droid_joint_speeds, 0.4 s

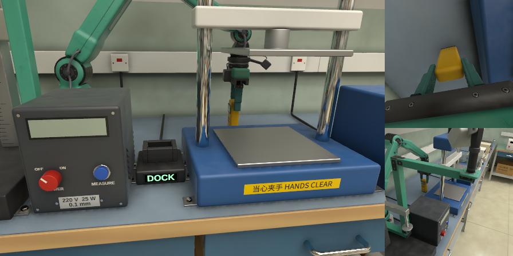R joints 4 31 93 57 1, 496 -37 111, -1 0 -100, -10 -100 0, 50. Camera 240 -832 299, 14 94 -31, 99 -14 1

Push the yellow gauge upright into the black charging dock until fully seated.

[0.05, -0.34, -0.03, 0.36, -0.27, 0.64]
